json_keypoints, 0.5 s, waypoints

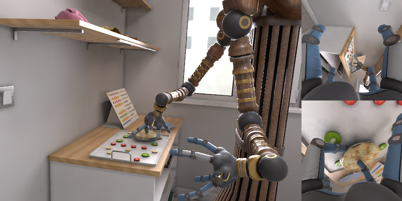R 510 -72 43, 29 -31 -91, 63 -65 42, 59, tips 0 -39 170, 144 0 160, 0 40 170, -146 0 158. L 239 561 142, 92 -31 -25, 39 62 67, 195, tips 0 110 179, 110 0 179, 0 -110 179, -110 0 179. Base. Camera 213 1417 512, 20 -97 -16, -98 -21 5
{"right": {"points": [475.4, -35.2, 151.8, 485.2, -46.2, 26.3, 535.2, -97.8, 59.7], "thumb": [0.0, -39.3, 170.3], "index": [143.9, 0.0, 159.6], "middle": [0.0, 39.5, 170.5], "ring": [-145.7, 0.0, 157.7]}, "left": {"points": [128.8, 598.1, 172.6, 281.3, 628.6, 214.9, 196.5, 494.1, 69.6], "thumb": [0.0, 109.7, 178.9], "index": [109.7, 0.0, 178.9], "middle": [-0.4, -110.0, 178.8], "ring": [-109.8, 0.0, 178.8]}, "base": [0.0, 0.0, 0.000]}

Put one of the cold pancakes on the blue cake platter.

{"right": {"points": [481.9, -42.5, 159.1, 488.7, -49.9, 34.2, 535.3, -98.1, 60.4], "thumb": [0.0, -37.0, 167.1], "index": [146.2, 0.0, 157.1], "middle": [0.0, 35.6, 165.6], "ring": [-146.7, 0.0, 157.7]}, "left": {"points": [128.6, 598.2, 172.4, 281.1, 628.6, 215.0, 196.6, 494.2, 69.5], "middle": [0.0, -109.8, 178.8]}, "base": [0.1, 0.0, 0.000]}
